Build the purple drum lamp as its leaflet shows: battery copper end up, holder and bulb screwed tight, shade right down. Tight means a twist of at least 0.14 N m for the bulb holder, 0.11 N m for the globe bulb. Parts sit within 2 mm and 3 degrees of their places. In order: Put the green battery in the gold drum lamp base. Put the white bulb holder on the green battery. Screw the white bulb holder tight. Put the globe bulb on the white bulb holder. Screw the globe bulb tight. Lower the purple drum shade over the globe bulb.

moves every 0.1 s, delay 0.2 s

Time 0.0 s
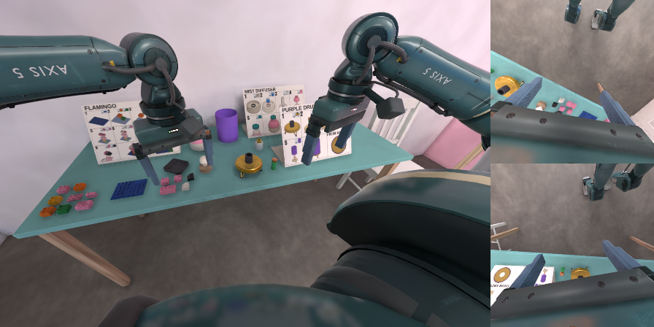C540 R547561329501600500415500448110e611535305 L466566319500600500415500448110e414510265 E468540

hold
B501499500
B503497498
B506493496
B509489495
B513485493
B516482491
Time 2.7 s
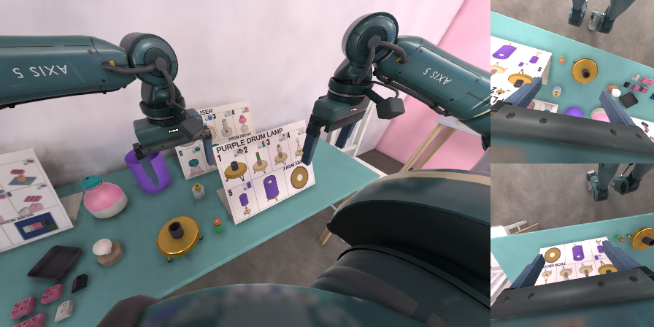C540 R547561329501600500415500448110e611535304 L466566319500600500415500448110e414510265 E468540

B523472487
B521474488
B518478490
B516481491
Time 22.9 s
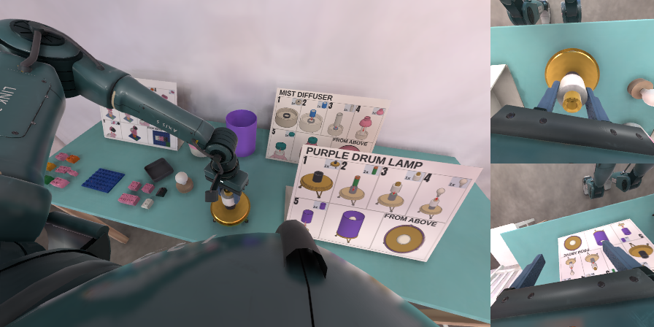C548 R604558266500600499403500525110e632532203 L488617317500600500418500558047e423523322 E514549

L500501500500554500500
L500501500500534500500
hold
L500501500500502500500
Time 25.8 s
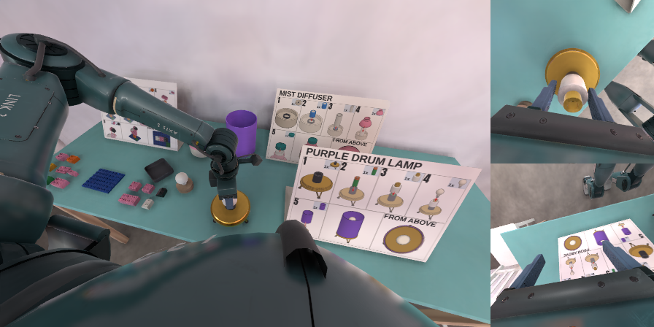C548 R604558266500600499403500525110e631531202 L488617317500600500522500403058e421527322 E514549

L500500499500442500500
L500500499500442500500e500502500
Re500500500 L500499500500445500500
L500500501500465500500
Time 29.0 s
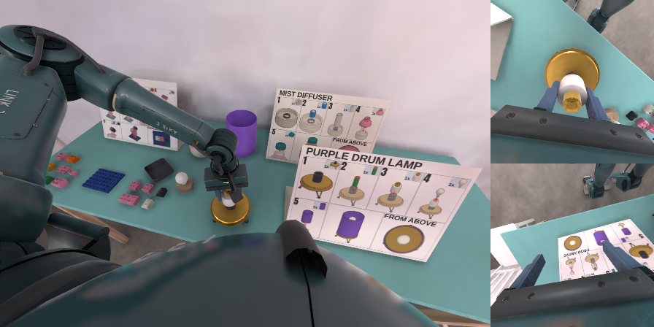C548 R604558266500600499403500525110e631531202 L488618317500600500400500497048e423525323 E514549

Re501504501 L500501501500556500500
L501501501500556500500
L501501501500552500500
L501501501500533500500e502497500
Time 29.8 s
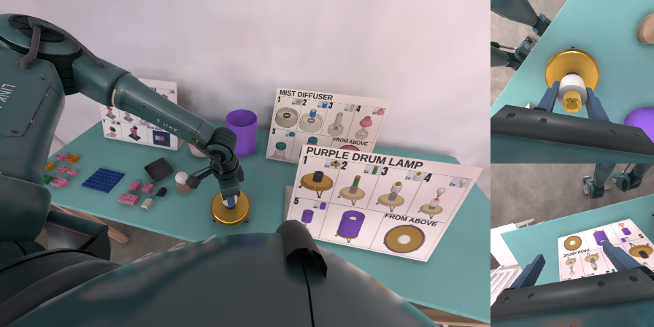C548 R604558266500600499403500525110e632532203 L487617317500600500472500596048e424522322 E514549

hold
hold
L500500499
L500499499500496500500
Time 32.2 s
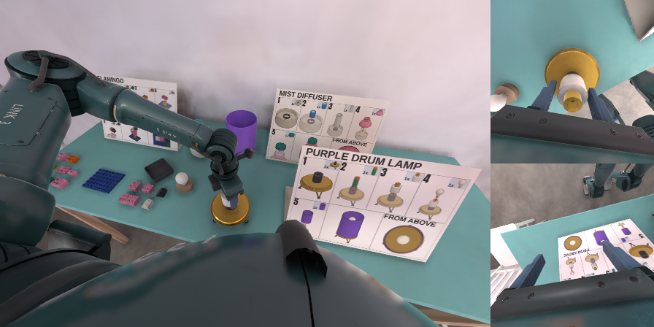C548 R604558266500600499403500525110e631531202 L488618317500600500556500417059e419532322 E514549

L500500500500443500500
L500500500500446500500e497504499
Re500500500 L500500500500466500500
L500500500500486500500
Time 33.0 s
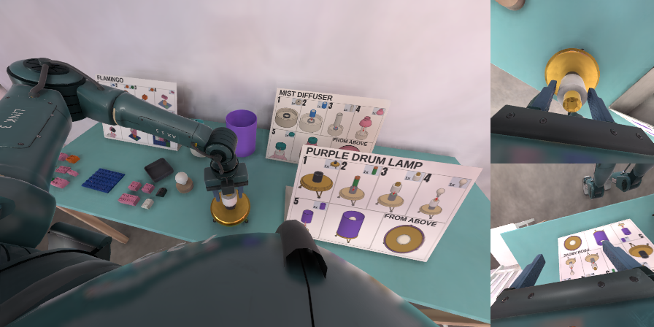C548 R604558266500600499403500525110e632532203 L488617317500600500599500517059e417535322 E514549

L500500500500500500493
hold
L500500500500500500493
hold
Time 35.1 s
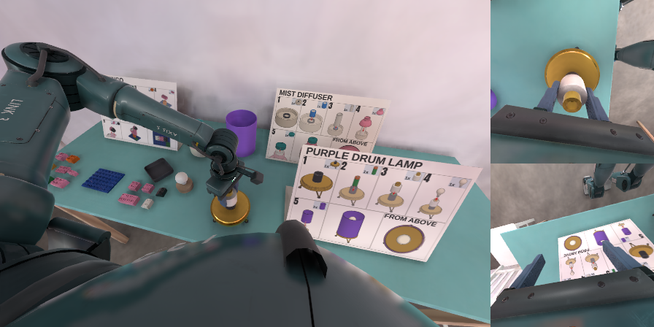C548 R604558266500600499403500525110e632532203 L488617317500600500436500423047e420530323 E514549

L500500501500555500500e502494500
L500500501500556500500
L500500501500556500500
L500500501500556500500e502496500
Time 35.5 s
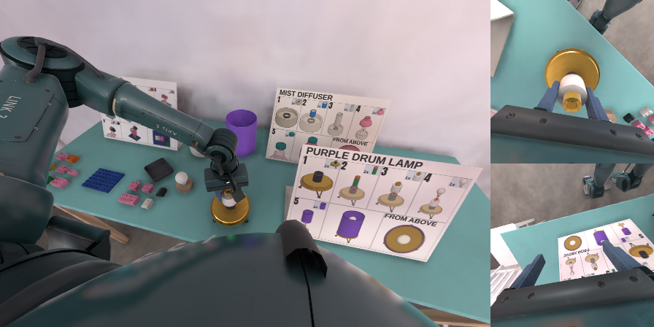C548 R604558266500600499403500525110e632532203 L488617317500600500400500492047e421528323 E514549

L500500501500555500500
L500500501500556500500
L500500501500553500500
L501500501500534500500
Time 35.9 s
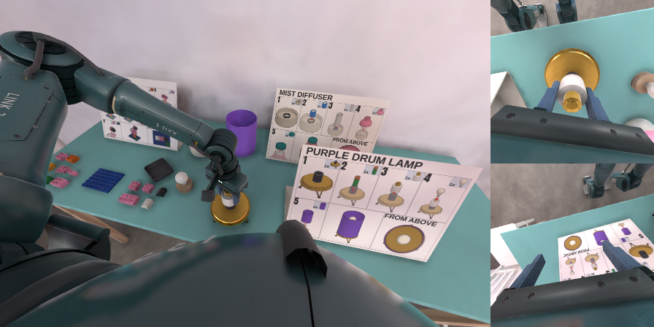C548 R604558266500600499403500525110e632532203 L488618317500600500425500566047e421527323 E514549

Le503496500
Re500499499
hold
hold
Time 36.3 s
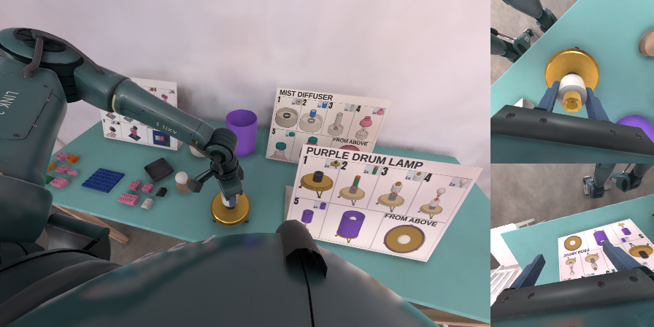C548 R604557266500600499403500525110e632532203 L488617317500600500457500590047e422526323 E514549

L501500501500500500511
hold
hold
hold
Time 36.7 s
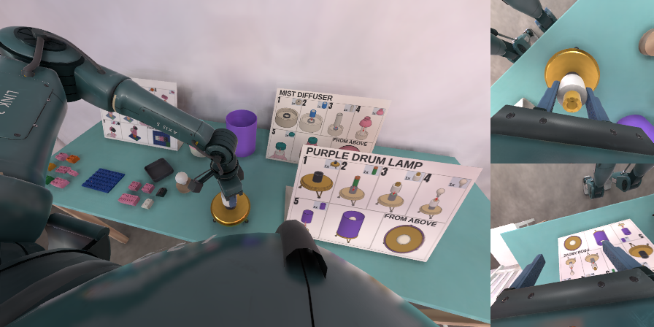C548 R604558266500600499403500525110e632532203 L488618317500600500458500591053e422525323 E514549

L499500499500496500500
L499501499500476500500
L500500499500455500500
L500500500500445500500
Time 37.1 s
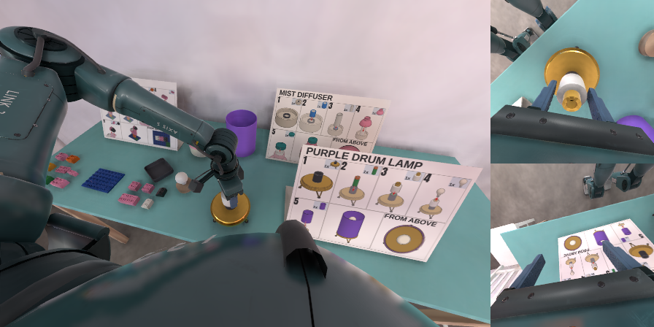C548 R604558266500600499403500525110e632532203 L488618317500600500453500588058e422525323 E514549

L500500500500443500500e498503500
L500500500500442500500
L500500500500442500500
L500500500500441500500e497503500
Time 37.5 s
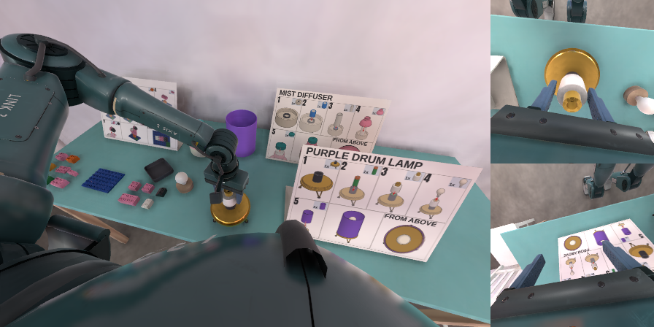C548 R604558266500600499403500525110e632532203 L488618317500600500404500529058e421527323 E514549

L500500500500442500500
L500500500500442500500
L500500500500442500500e498504500
L500500500500442500500
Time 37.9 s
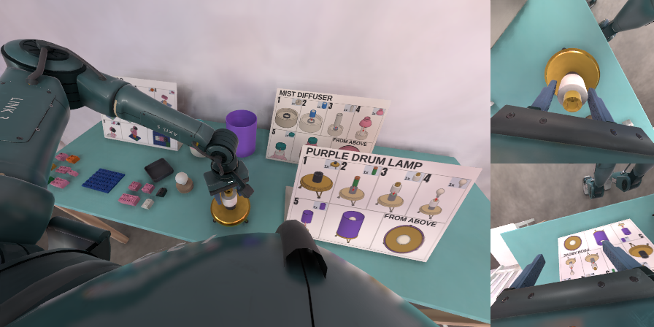C548 R604558266500600499403500525110e632532203 L488618317500600500415500448058e421529323 E514549

L500500500500442500500
L500500500500442500500e497504499
Re500503503 L500500500500443500500
L500500500500442500500
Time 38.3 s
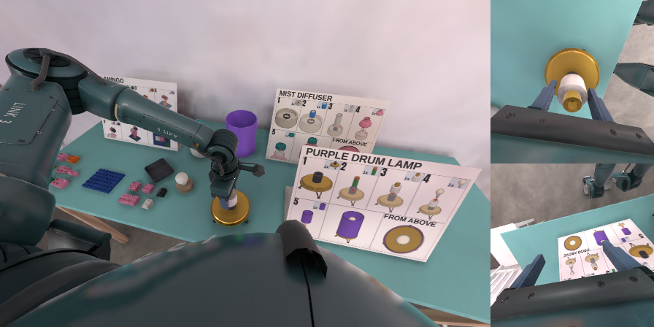C548 R604558266500600499403500525110e631531202 L488618317500600500481500402058e420532322 E514549

L500499500501442500500
L499500500500442500500
L500500500500442500500e499502500
Re500500500 L500500500500442500500
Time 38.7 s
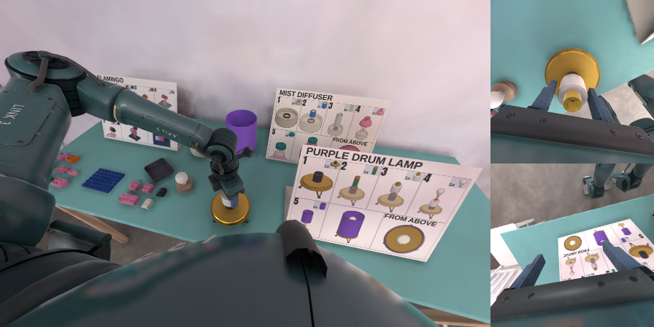C548 R604558266500600499403500525110e632531203 L488618317500600500560500420058e419533322 E514549

L500500499500442500500
L500501500500442500500
L500500501500446500500e500502500
Re500501501 L500500500500465500500
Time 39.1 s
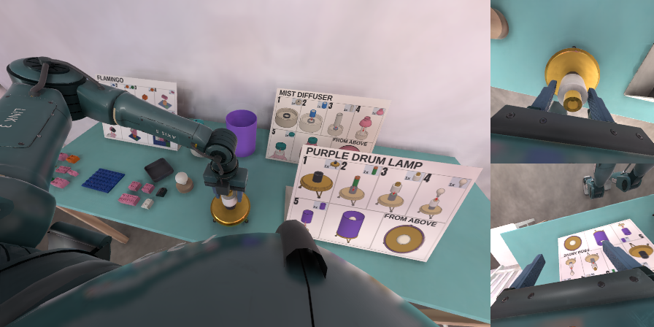C548 R604558266500600499403500525110e631531202 L488617317500600500600500491058e418535322 E514549

hold
hold
L500499501500500500493
L500500500
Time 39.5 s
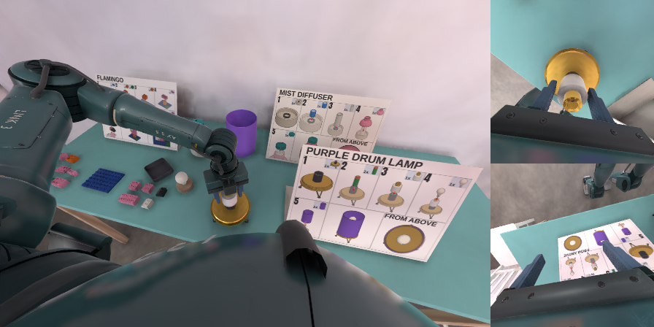C548 R604558266500600499403500525110e631531203 L488617317500600500595500531058e417535322 E514549

L500500500500500500493
hold
L500500500500500500493
hold
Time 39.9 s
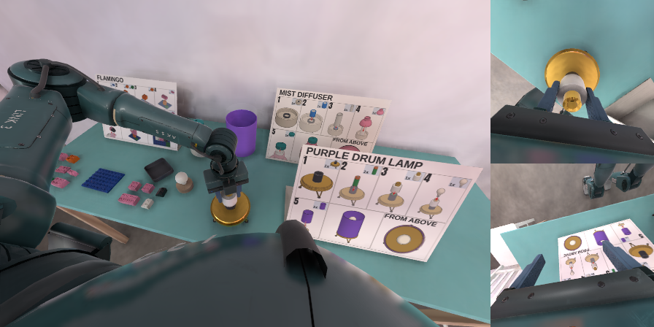C548 R604558266500600499403500525110e632531203 L488617317500600500595500532048e417535322 E514549

L500500500500504500493
L500500500500522500504
L500501500500543500500
L500501500500554500500e503494501
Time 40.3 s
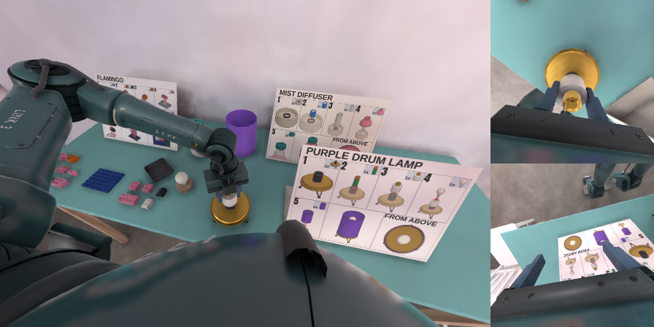C548 R604558266500600499403500525110e632531203 L488617317500600500596500527047e417535322 E514549

L500501500500556500500
L500501500500555500500
L500501500500556500500
L500501500500556500500e503495501
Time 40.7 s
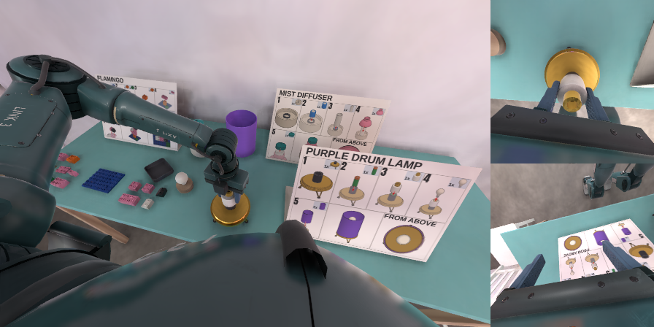C548 R604558266500600499403500525110e631531202 L488618317500600500588500453047e418534322 E514549

Re501503501 L500501500500556500500
L499502500500555500500
L499502500500556500500
L499502500500556500500e502496500
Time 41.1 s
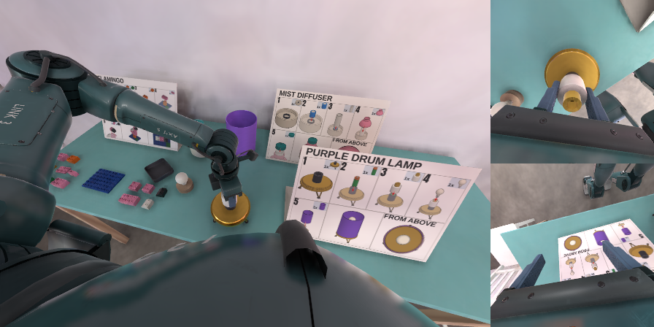C548 R604558266500600499403500525110e631531202 L488618317500600500527500404047e419532322 E514549

Re500500500 L499502500500556500500
L500502501500556500500
L500502501500555500500
L500502501500555500500e501497500
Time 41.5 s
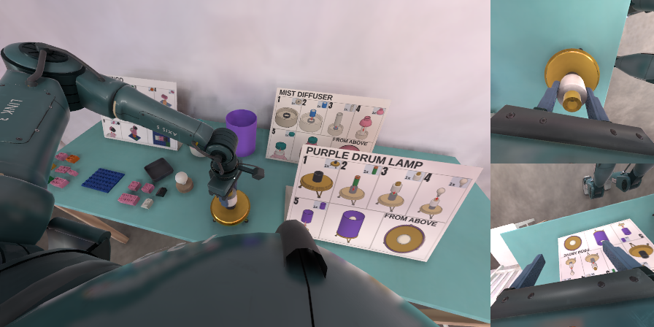C548 R604558266500600499403500525110e632533203 L488618317500600500449500414047e420530322 E514549

Re500500500 L500503501500556500500
L500503501500556500500
L500503501500556499500
L500503501500556500500
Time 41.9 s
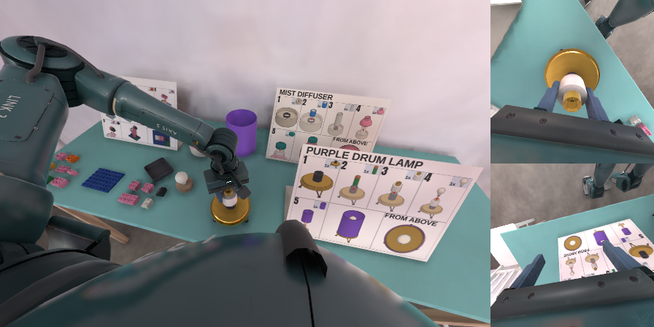C548 R604558266500600499403500525110e632533203 L488618317500600500403500476047e421528323 E514549

L500503501500556500500e503496500
Re500500500 L500503501500557499500
L500503501500553500500
L500503501500534500500
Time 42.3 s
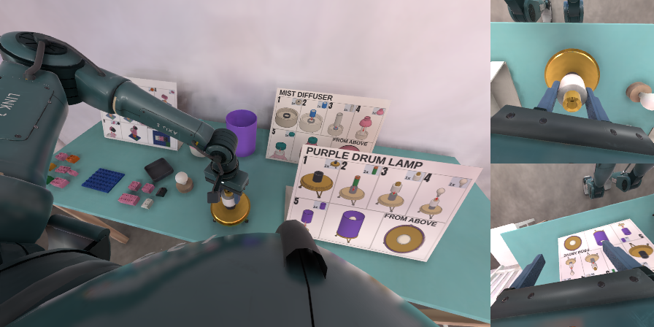C548 R604557266500600499403500525110e632532203 L488617317500600500416500554047e422526323 E514549

L500503500
hold
L500502500500501500500
L500502500500501500511
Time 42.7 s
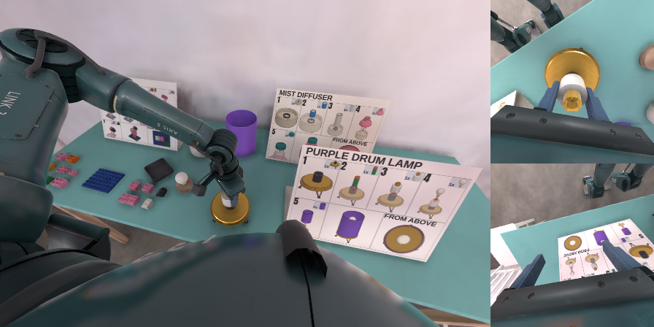C548 R604558266500600499403500525110e632532203 L488618317500600500443500582047e422526323 E514549

hold
hold
hold
hold
hold
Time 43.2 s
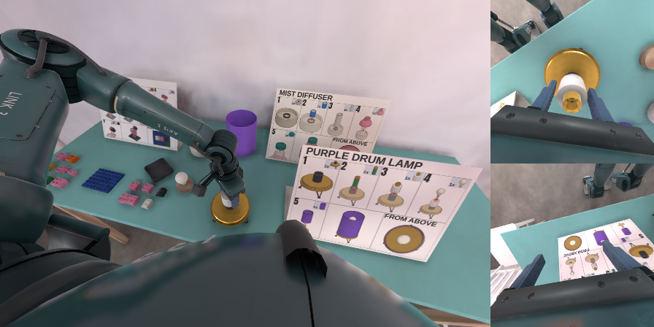C548 R604558266500600499403500525110e632532203 L488619317500600500443500582058e422526323 E514549

L500484500
L500468500500499500500
L500462500500494500500
L499466500500487500500
L496474503500475500500e491485492
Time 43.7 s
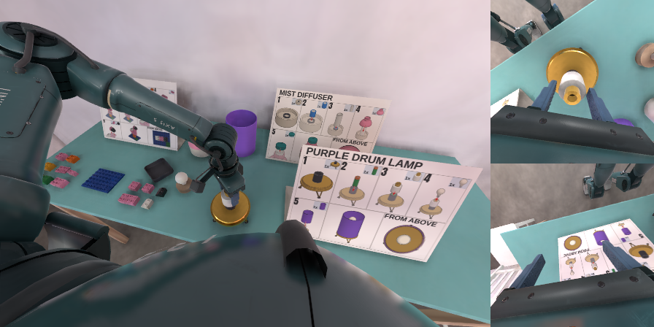C548 R604558266500600499403500525110e632532203 L488612317500600500443500582058e421523321 E514549

L492482506499463500500e489488492
L485490508499457500500e484494491
L480494511500456500500e481498490
L478498512500456500500e479499489
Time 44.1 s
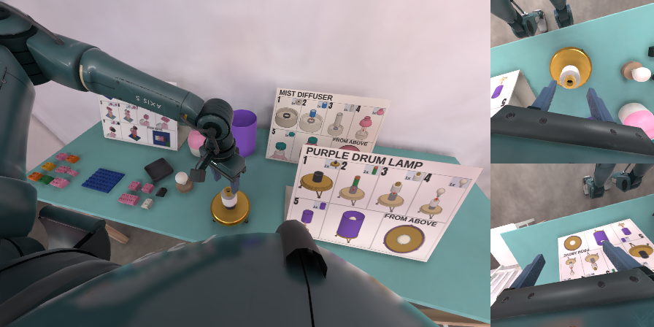C548 R604558266500600499403500525110e632532203 L486601318500600500419500559058e416516318 E514549

L478500513500455500500
L479502513500456500500
L478505513500456501504e481513492
L476507514500456501500e479516491
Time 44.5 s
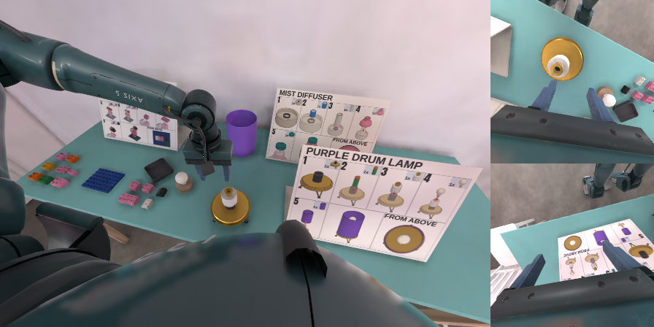C548 R604558266500600499403500525110e632532203 L477599323501600500400501498058e408516314 E514549

L475508514500456500507e480513489
L477509513500456500500e481512489
L478509513500455500503e483516490
L479510512500455500500e486513491
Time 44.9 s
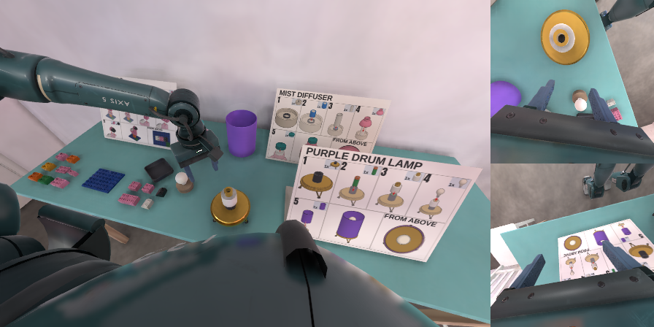C548 R604558266500600499403500525110e632532202 L468602329500600500421500439066e399521310 E514549

L480510511500456500500
L481511511500456500500
L481511511500456501500
L479513512500455501500
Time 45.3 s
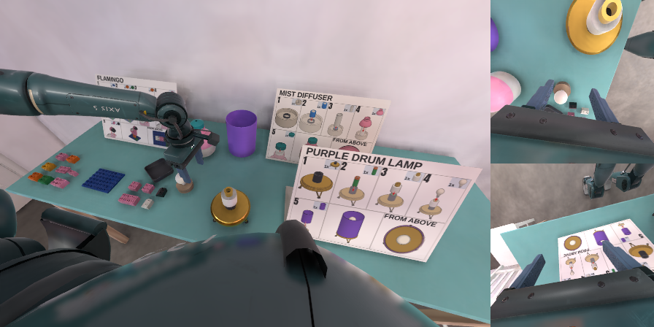C548 R604558266500600499403500525110e632531202 L459606334500600500474500403069e393527306 E514549

L479514512500455500500
L478515513500456500500
L477515513500456500500
L477517513501456500500
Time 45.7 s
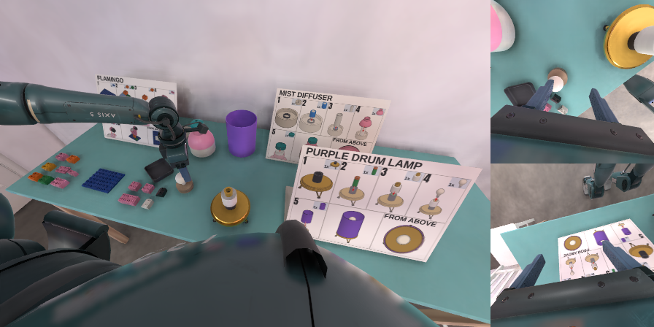C548 R604558266500600499403500525110e631531202 L450611339500600500537500407069e389530303 E514549

L478516512501458501500
L486511508500473501500
L495504504500490500500
hold
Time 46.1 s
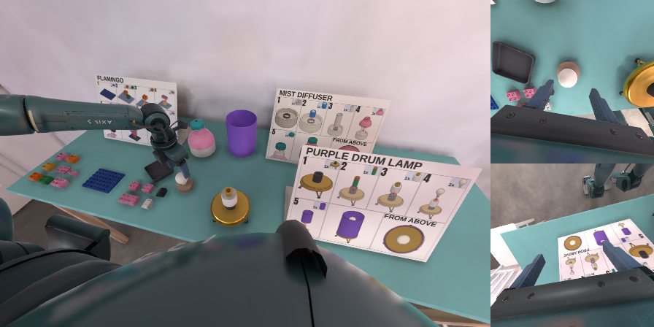C548 R604558266500600499403500525110e632531202 L441618344500600500585500447069e387534300 E514549

hold
L501512500500501500497
L501524500
L501531500500500500493
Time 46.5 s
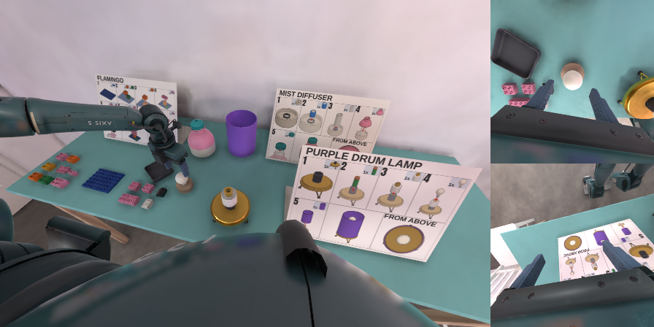C548 R604558266500600499403500525110e631531202 L440619345500600500589500455069e387534300 E514549

L500530500
L500526499500500500496
L500519499
L500511500
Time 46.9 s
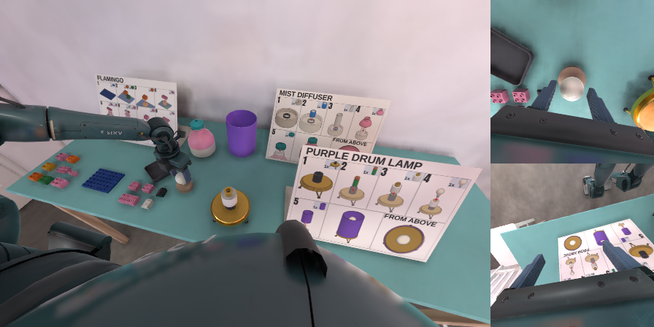C548 R604558266500600499403500525110e631531202 L440630345500600500589500455059e390538303 E514549

hold
hold
L500499500501500500493
hold
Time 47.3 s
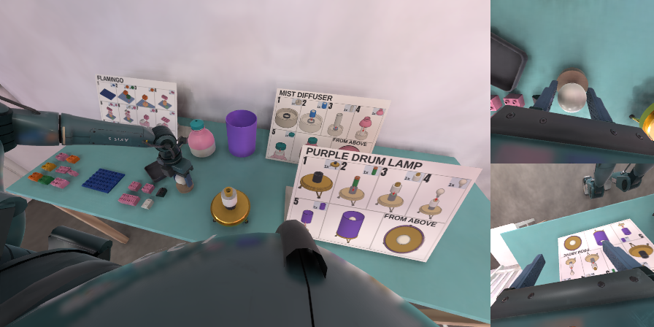C548 R604558266500600499403500525110e631531202 L440636345500600499589500455055e391540305 E514549

L500500500500500500493
hold
L500500500500500500493
hold
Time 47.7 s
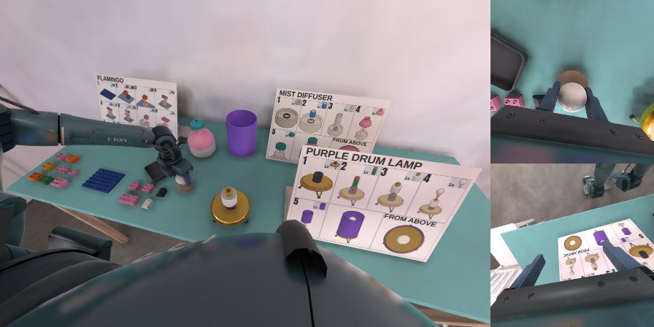C548 R604558266500600499403500525110e631531202 L440636345500600500589500455044e391540305 E514549

L500500500500500500493
L500500500500500500504
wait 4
L500491500
L500481500500498500500
L502472499500490500500
L505466497499480500500
